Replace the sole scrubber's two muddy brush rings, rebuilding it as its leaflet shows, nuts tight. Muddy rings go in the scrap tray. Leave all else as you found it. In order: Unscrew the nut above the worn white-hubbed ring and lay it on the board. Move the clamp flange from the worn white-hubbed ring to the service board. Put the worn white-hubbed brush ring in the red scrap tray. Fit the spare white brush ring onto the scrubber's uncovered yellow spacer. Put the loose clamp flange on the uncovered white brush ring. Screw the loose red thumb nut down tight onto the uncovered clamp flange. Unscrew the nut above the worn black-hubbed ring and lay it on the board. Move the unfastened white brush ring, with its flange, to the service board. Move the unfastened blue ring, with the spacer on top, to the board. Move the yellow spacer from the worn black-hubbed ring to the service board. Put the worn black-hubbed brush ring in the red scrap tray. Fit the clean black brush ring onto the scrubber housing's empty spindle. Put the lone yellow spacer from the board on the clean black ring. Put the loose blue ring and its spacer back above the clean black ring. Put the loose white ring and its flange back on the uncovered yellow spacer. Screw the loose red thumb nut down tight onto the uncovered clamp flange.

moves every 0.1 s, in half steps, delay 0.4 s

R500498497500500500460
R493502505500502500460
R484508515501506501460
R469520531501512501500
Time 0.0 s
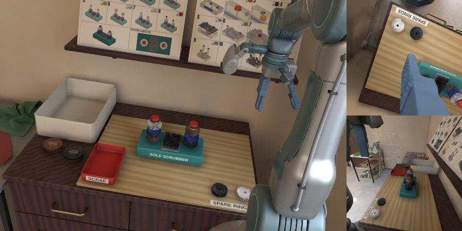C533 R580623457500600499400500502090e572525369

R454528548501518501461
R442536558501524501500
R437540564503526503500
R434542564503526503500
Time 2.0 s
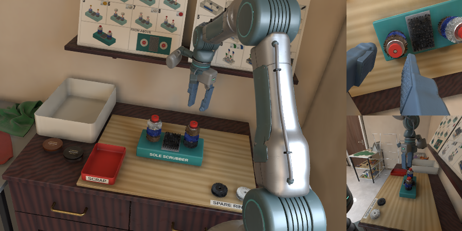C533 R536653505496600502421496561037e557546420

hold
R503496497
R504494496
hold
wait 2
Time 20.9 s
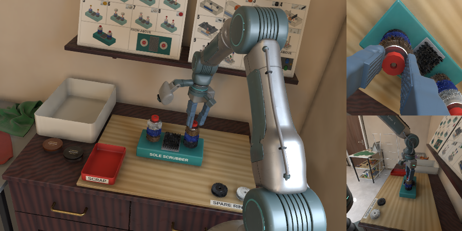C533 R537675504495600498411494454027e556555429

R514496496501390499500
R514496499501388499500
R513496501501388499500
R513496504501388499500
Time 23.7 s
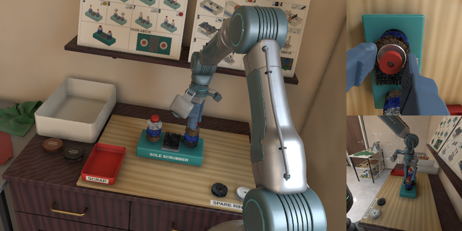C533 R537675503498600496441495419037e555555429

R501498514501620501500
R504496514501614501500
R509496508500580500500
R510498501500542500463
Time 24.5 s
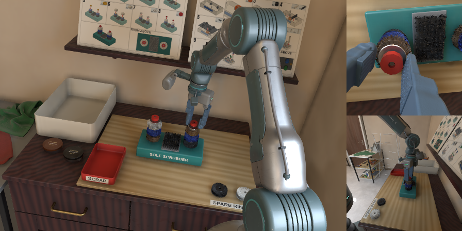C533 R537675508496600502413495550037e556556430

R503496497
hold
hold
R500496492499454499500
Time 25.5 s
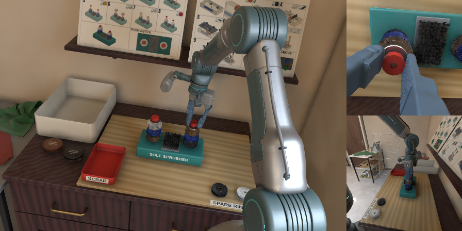C533 R537675507495600502403494523027e556555429

R511496488501390499500
R512496492501390499500
R514496494500388497500
R514496496500388497500
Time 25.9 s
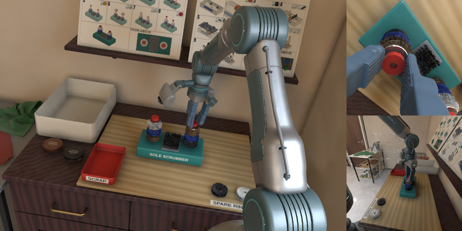C533 R537675504496600497423495437027e556555429

R514496499501388499500
R513496501501388499500
R513496504501388499500
R510496507501388499500
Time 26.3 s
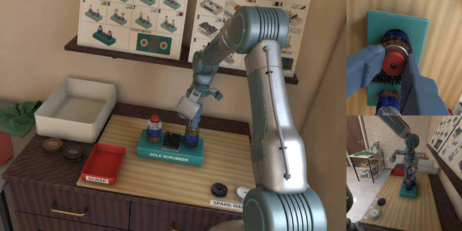C533 R540675503498600495483495402027e556555429

R507496507501390499500
R506496508501390499500
R503496508501396499510
R502496504501434499500
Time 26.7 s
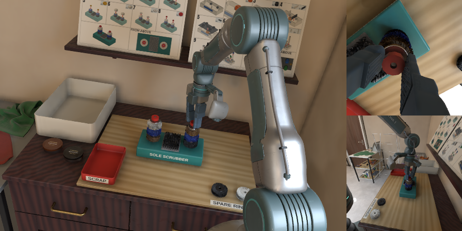C533 R542675503503600495561495421027e556555430

R501496499501476499500
hold
R500498497501502501500
R503498497501510501500
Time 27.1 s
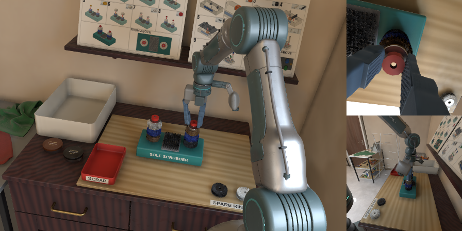C533 R544675506505600499600495495030e556555430

R505498494500526500500
R504498487500562500500
R499498483500598500500
R495496482500616500500
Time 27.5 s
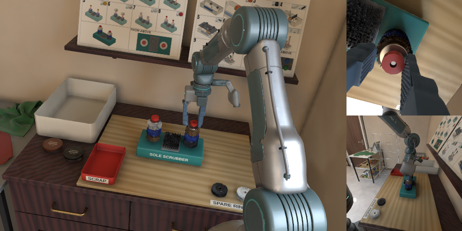C533 R544675506505600500600495500037e556555429

R489496485501620501500
R487498488501620501500
R485498489499620501500
R484498494499620501500
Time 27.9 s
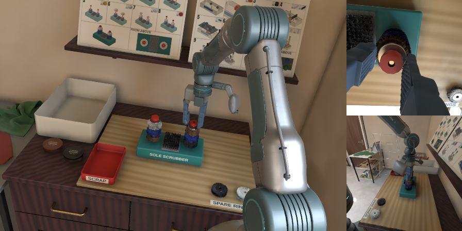C533 R544675504505600498591495458037e556555429

R483496498500620503500
R483496501501620501500
R485496505501618501500
R486498509500618503500
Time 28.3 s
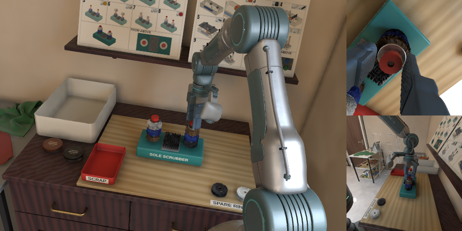C533 R541675502501600495514495401037e556555429

R491498513500620503500
R495498514501620501500
R498498514501620501500
R501498514501620501500
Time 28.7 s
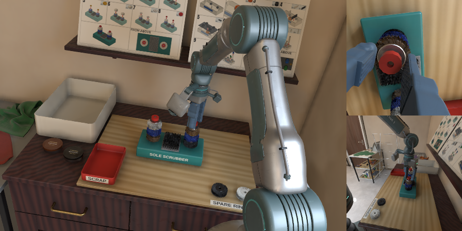C533 R537675502498600496441495419037e555555429

R505496512501612501500
R507496507500580500500
R510496501500542500463
R507498498501516501500
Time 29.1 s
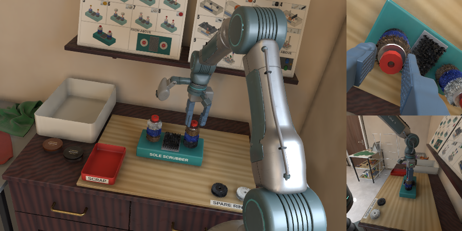C533 R536675506495600500400495505037e555555430

hold
hold
hold
R503498497
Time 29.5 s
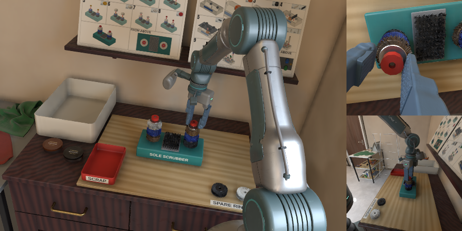C533 R537675508496600502415495552037e556555430

hold
hold
R501498493500454497500
R498498487500408497500
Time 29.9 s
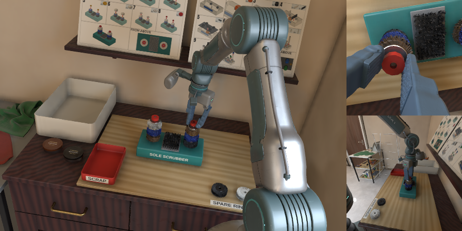C533 R537675508495600503416494553027e556555429

R501498484499390499500
R502498483499388499500
R505498486499388499500
R508498485500388497500
R509498487500390497500
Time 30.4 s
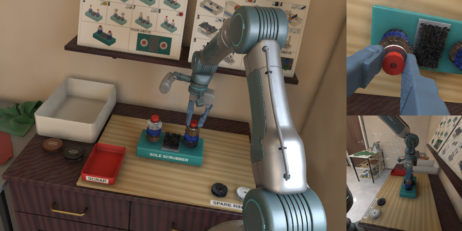C533 R537675507495600501401494513027e556555429

R511498488500388497500
R514498491500388497500
R514498494501388499500
R514498496501390499500
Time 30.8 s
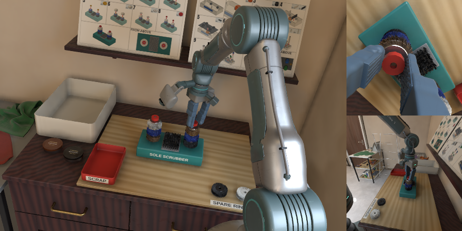C533 R537675504495600497423495437027e556555429

R514498499501390499500
R513498501501388499500
R513498504501388499500
R510498507501388499500
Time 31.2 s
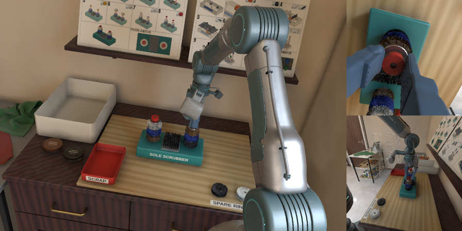C533 R540675503499600495494495400027e556555429

R509498508501388499500
R506498508501388499500
R503498508501396499510
R502498504501434499500
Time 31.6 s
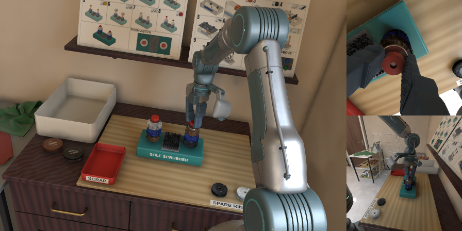C533 R543675504503600496576495435027e556555430

hold
hold
hold
R504498496501510501500
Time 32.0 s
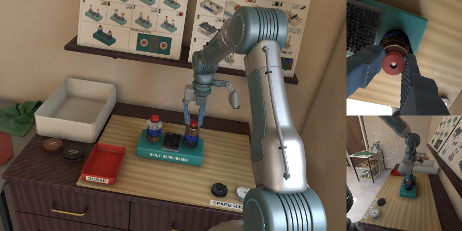C533 R544675506505600499600495496030e556555430

R505498494501526501500
R504496487500562500500
R498496485500598500500
R493496483500618500500
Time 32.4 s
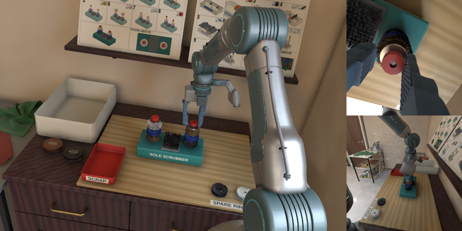C533 R544675506505600500600495497037e556555429

R491498483501620501500
R488498486501620501500
R485496489499620501500
R483496495499620501500
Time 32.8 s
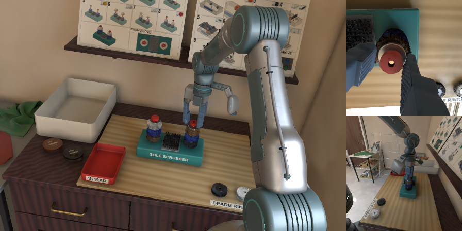C533 R543675503504600497579495439037e556555429

R483498498500618503500
R483498501501618501500
R485496505501620501500
R486496509500620503500
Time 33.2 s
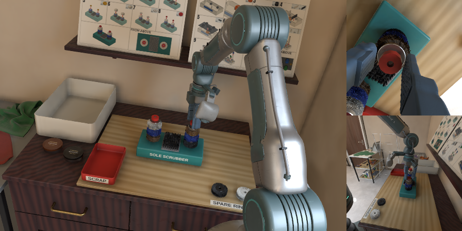C533 R541675502501600495514495401037e556554429

R491498513500620503500
R495498514501620501500
R498498514501618501500
R501498514501618501500
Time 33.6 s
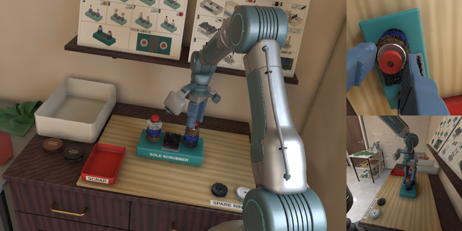C533 R537675503497600496433495426037e555555429

R505498512501614501500
R507498507500580500500
R510496501500542500463
R507496498501516501500
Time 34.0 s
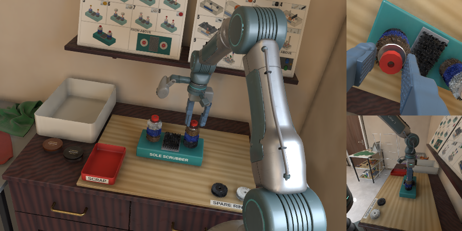C533 R536675507495600501401495516037e555555430

hold
hold
hold
hold
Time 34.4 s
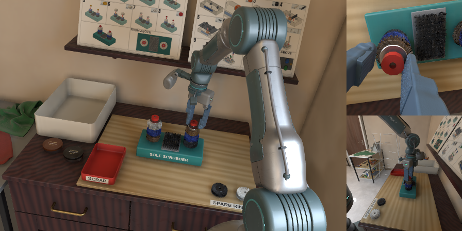C533 R537675508496600502415495553037e556555430

R500496492500454497500
R498496487500406497500
R499496483499386499500
R502496483499386499500
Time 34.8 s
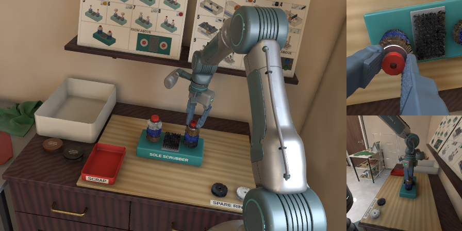C533 R537675508495600503416494553027e556555429

R506496484499386499500
R508496485499386499500
R509496487500386497500
R512496489500386497500
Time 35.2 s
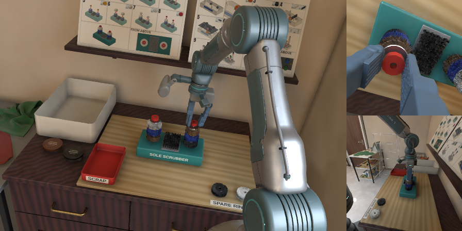C533 R537675505495600500402495481027e556555429

R514496491500386497500
R514496494501386499500
R514496496501386499500
R514496499501386499500
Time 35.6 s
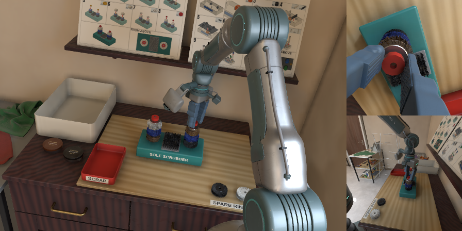C533 R538675503496600496440494420027e556555429

R514494502501386499500
R512492505501386499500
R510492507501386499500
R507490507501394499500
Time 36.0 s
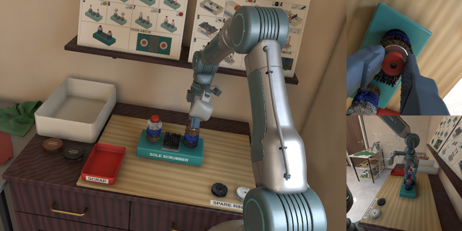C533 R541675503501600495530495405027e556555429

R504492504501432499500
hold
R500498497500496500500
R501498496
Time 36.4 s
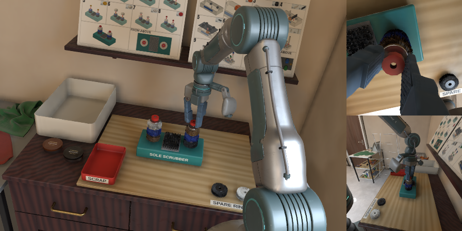C533 R543674504504600497586495449027e556555429

hold
R501494496
R501482496
R500466494500502500500
R496462486501510501500
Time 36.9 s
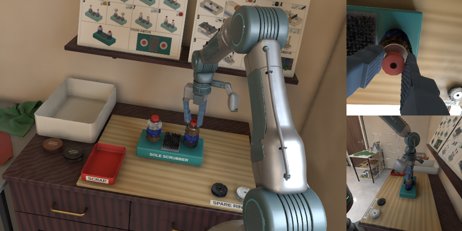C533 R543674505505600498594495467027e556555429

R490470475501520501500
R479492451500536500500
R468512434500550500500
R462534420499560501500
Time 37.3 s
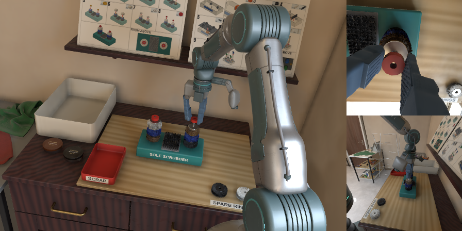C533 R543669504505600498593495465027e556552426

R462548417499566501500
R465562422499570501500
R467572429499570501500
R471584439499570501500
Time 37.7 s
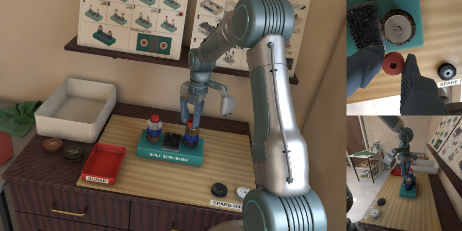C533 R538670494504600498580495440027e555548422

R479590451499570501500
R485596465499570501500
R492594476500564503500
R498578487500544503500
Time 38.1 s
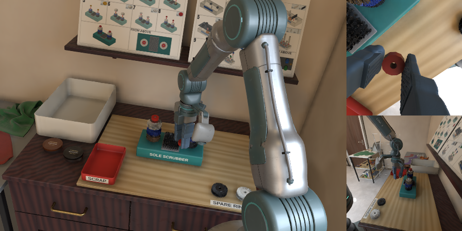C533 R530684478503600496540495409027e550548420

R500556494501522501500
R501536499
R503522497501500501510
R503508497500500500500
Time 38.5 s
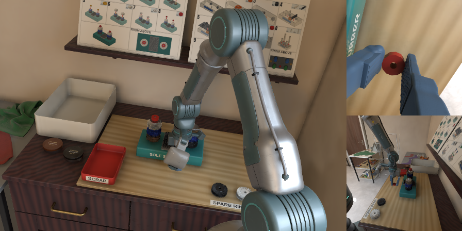C533 R527705472500600494493494400027e545557428

R503500497500500500500
hold
hold
hold
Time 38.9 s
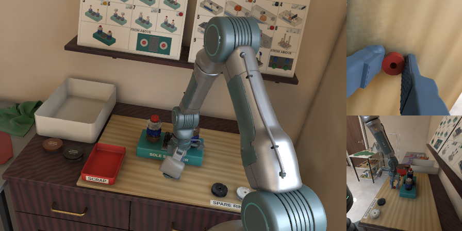C533 R527712472499600495488495401028e543563433

R501498499
R501496499
R501494496
R501484493
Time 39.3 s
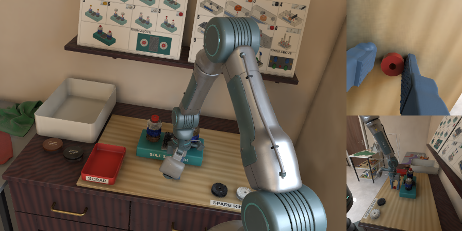C533 R527712472499600495488495401038e543563433

R503470494
R501446499500500500511
R503420503
R505402507497500500500
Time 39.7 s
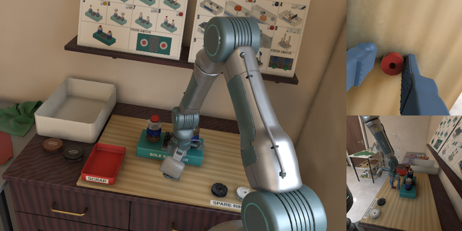C533 R527712471499600495488495401038e543563433

R509394514
R514394526497500500500
R520398537497500500500
R527408554497500500500
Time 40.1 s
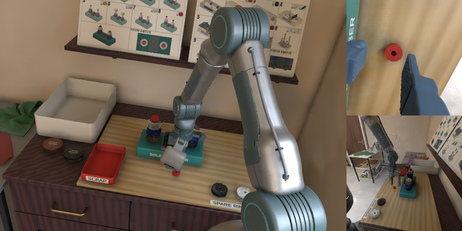C533 R527699472499600495488495401049e545556427

R532422569497500500500
R537442579
R538464583499500499500
R533488573499500499500
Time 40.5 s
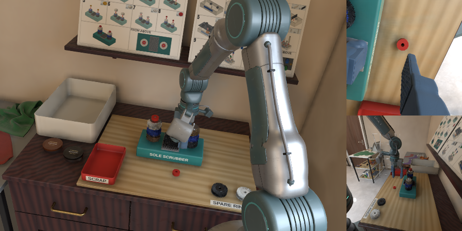C533 R530678478499600493488493401049e551547418

R524508551
R514512526500500500500
R506506508
hold
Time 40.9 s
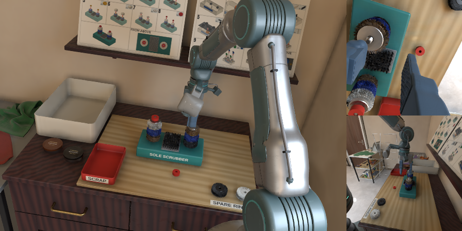C533 R538667497499600491488491401049e556550424

hold
hold
hold
hold
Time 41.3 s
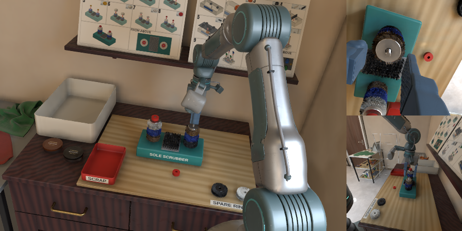C533 R539669500499600490488490401049e557553427

hold
R500498497
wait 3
R503514497
R504530498
R504540498
R501536499
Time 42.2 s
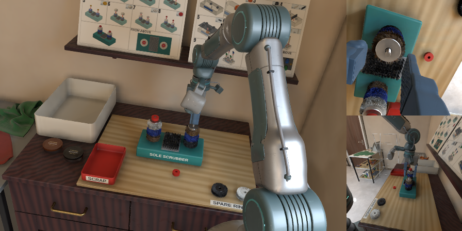C533 R539669500499600491488490401049e556553428

R501526499
R501514501
R503504503
hold
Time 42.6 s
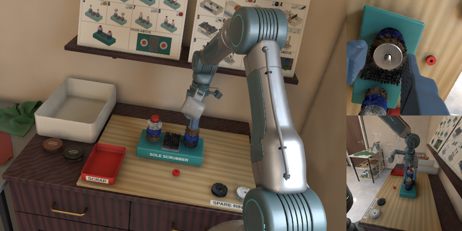C533 R540676501499600490488490401049e556555430

hold
R503500500500500500460
R503500500500500500460
R503500500500500500460
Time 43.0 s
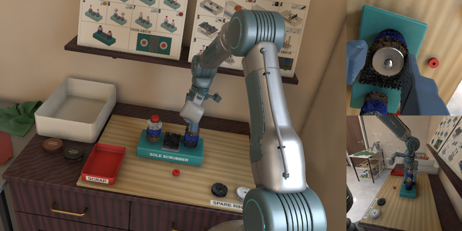C533 R540679501499600490488490401049e556558432

R501500499500500500490
R501500496500500500490
R501500496500500500490
hold
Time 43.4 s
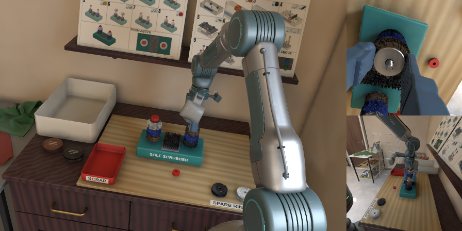C533 R540679501499600491488490401039e556558432

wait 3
R503484497
R503466497
R501444499
R500436494
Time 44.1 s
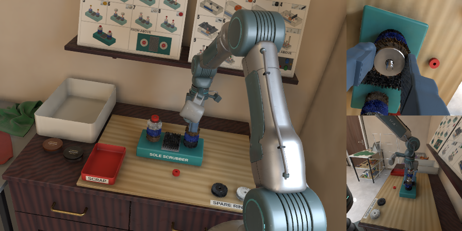C533 R540679501499600491488491401038e556558432

R489450482
R476476467
R459506450
R449528437
